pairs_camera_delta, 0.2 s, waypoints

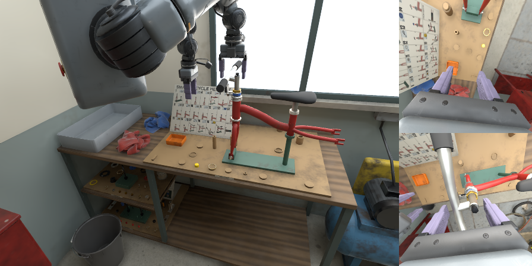R 139 -242 907, 5 86 50, 94 12 -31, 80. L -39 -183 1015, 5 86 50, -33 49 -81, 56. Base. Camera 698, -6 -86 -50

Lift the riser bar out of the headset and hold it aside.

R: position x=+1 y=+15 z=+9 rotation rx=+0.0 ry=+0.1 rz=+0.1 | L: position x=+0 y=+0 z=+0 | base forward=+0 left=+0 turn_left=+0.0
